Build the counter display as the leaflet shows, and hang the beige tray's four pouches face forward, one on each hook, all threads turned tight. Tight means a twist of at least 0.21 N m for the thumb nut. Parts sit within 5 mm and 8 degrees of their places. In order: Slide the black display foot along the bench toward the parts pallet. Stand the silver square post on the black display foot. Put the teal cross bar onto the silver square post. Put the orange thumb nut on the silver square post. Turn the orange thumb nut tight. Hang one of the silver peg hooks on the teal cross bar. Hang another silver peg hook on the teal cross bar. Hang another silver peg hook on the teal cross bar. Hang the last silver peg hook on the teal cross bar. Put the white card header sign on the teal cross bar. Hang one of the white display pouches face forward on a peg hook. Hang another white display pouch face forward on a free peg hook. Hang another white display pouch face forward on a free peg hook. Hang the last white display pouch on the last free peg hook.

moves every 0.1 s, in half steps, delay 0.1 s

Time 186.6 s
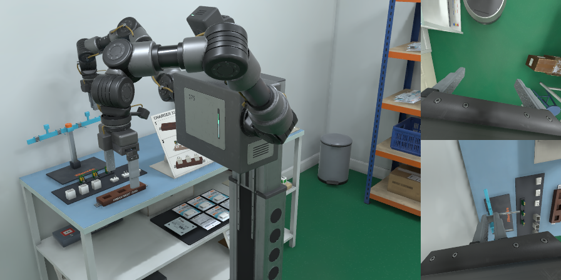C522 R361661748502600502574500433013e417571724 L444625490500600501562501421110e508550494

L499502498
hold
hold
hold
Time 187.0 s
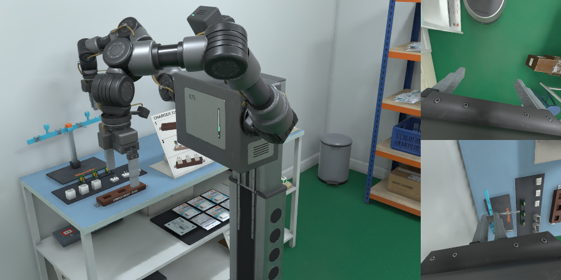C522 R361661748502600502574500433013e417571724 L444625490500600501562500421110e508550494

R501500502
hold
B500500500
R502510500
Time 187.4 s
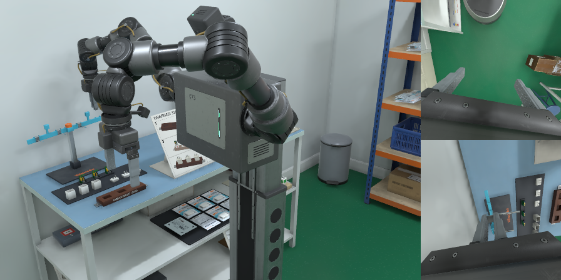C522 R361661748502600502574500433013e417571724 L444625490500600501562500421110e508550494

R507524504
R507534504500502500500
R505536503
R501524502
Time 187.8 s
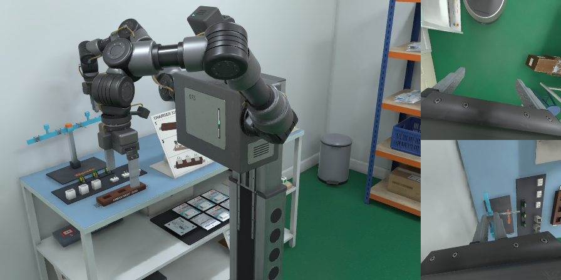C522 R362666749502600502574500432013e417575726 L444625490500600501562500421110e508550494

R500510500
hold
hold
hold
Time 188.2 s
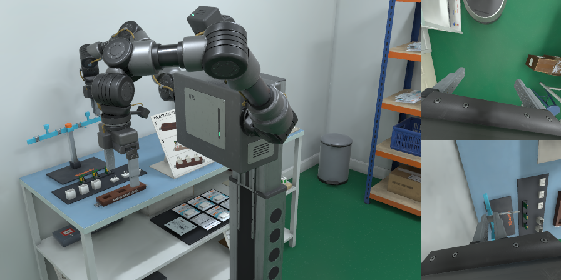C522 R362669749502600502573500432013e417575727 L444625490500600501562500421110e508550494

hold
hold
hold
hold
R500500500
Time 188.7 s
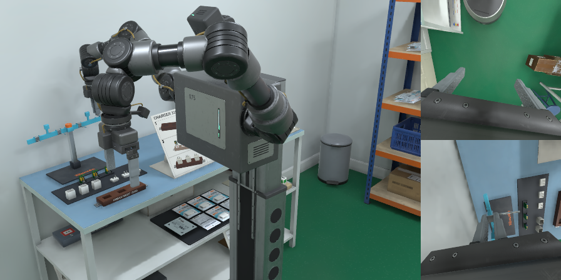C522 R362669749502600502573500432013e417575727 L444625490500600501562500421110e508550494

R500504502
R499508504498502500500
R499510504
R500510502
R500510500
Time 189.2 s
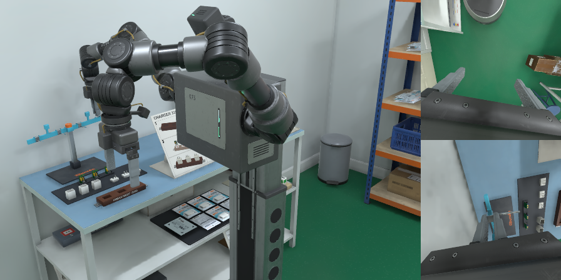C522 R361670749502600501573499432013e416577727 L444625490500600501562500421110e508550494

R500510500
R500510500
R500510500
R500510500
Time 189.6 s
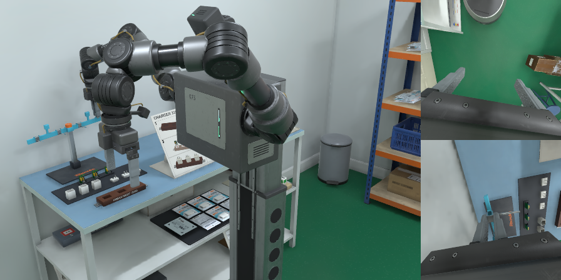C522 R361672749502600501573499431013e415579727 L444625490500600501562500421110e508550494

R500510500
R500510498
R500510498
R502512500
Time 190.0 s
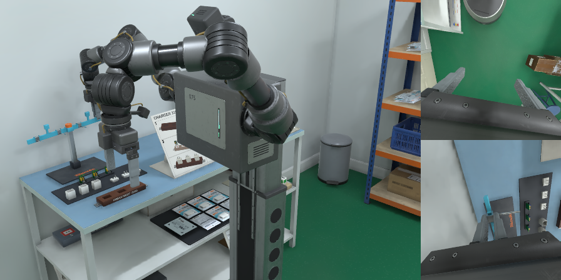C522 R361675749502600501573499431013e415580728 L444625490500600501562500421110e508550494

R503510503
hold
hold
hold
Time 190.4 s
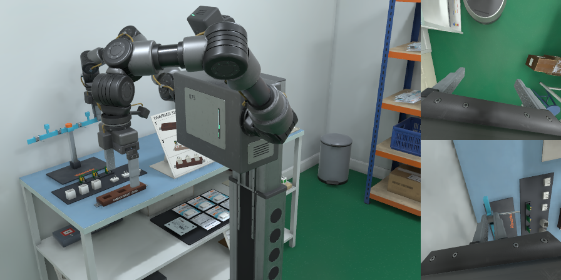C522 R362676750502600501573499432013e415581728 L444625490500600501562500421110e508550494

R500500500500500500510
R500500500500500500507
hold
hold
R500494500
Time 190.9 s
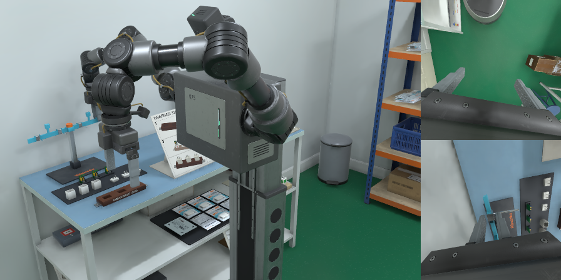C522 R362676750502600501573499432020e415581728 L444625490500600501562500421110e508550494

R500476498
R509460504
R531454523500496500500
R554464541500494502500
